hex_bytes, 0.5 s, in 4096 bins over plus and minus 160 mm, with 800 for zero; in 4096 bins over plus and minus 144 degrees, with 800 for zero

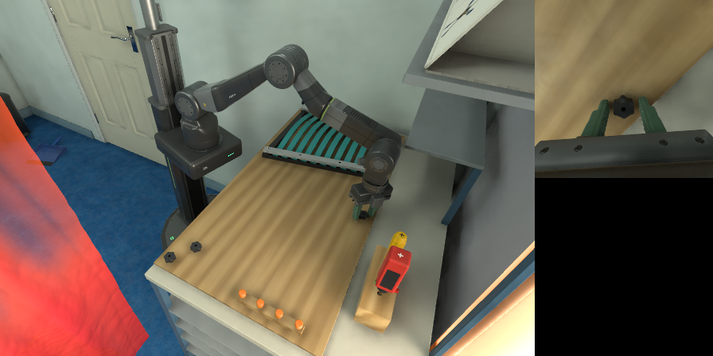R 306 721 635, 0 100 0, 96 0 27, 43. Base. Camera 745, 1 67 74, 100 -1 0

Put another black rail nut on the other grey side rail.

806804804800800800FFF800800800
